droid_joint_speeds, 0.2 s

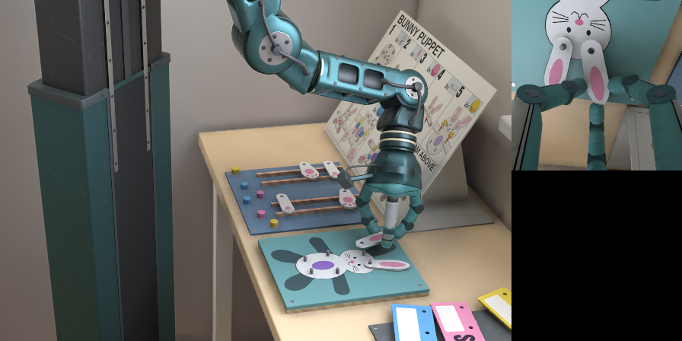R joints -47 10 62 -36 -92 -59, 333 175 41, 0 0 -100, -36 93 0, 27, tips 0 -21 152, 20 12 152, -18 11 152. Torso joints 835. Base. Camera 722 -1007 831, -42 77 -48, 87 49 3

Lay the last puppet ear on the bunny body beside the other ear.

[0.01, 0.12, -0.23, 0.03, 0.04, 0.12, 0.92, 0.000, 0.000, 0.000, 0.000, 0.000, 0.000, 0.000, 0.000, 0.000, 0.000, 0.000, 0.000, 0.00]
